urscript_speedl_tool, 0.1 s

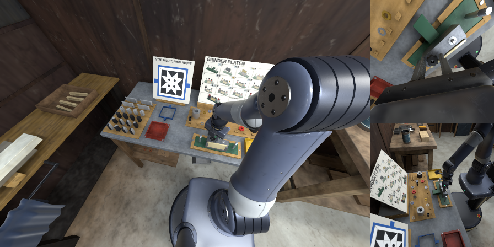R 155 605 340, 0 100 0, 76 0 -65, 35. Base. Camera 703, 0 81 59, 100 0 0

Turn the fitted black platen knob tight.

speedl(in_tool([0.000, 0.004, 0.000, 0.00, 0.00, -2.10]), a=5)
rq_move(173)
set_base([0.000, 0.000, 0.00])
